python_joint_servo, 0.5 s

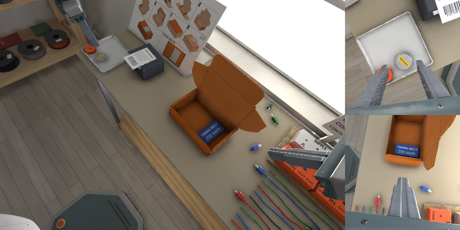R joints 110 41 -91 76 -57 87 -49, 685 -207 200, 2 47 -88, 100 -4 0, 0. L joints 125 71 -113 93 101 -89 3, 584 532 112, 17 -5 -98, -30 -95 0, 60. Torso joints 605. Base. Camera 389 -88 601, 37 29 -88, 74 -67 9
right.servo_j([1.916, 0.712, -1.591, 1.320, -0.989, 1.514, -0.856])
right.gripper.move(0.000)
left.servo_j([2.178, 1.237, -1.970, 1.629, 1.758, -1.560, 0.061])
left.gripper.move(0.060)
torso.move(0.605)
base.move(0.000, 0.000, 0.000)

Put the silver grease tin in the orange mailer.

left.servo_j([2.101, 1.264, -1.993, 1.671, 1.719, -1.463, 0.072])
